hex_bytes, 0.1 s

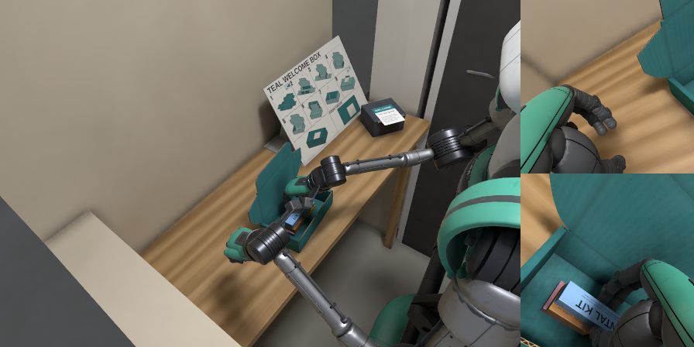R 5 863 702, 1 100 0, -83 1 56, 23, tips 16 26 124, 24 64 125, 7 64 125, -10 43 56, -22 42 51. L -110 764 495, 9 99 11, 77 0 -63, 32, tips 15 -24 124, 23 -71 126, 6 -71 125, -10 -40 66, -22 -39 59. Base. Camera 910, -9 70 71, 99 13 0

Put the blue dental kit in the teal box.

800800800800800800BA97FF7EC8048038138027FF813802800800800800800800800800800800800800A97800800800800800800800800800800800800800800800800800800
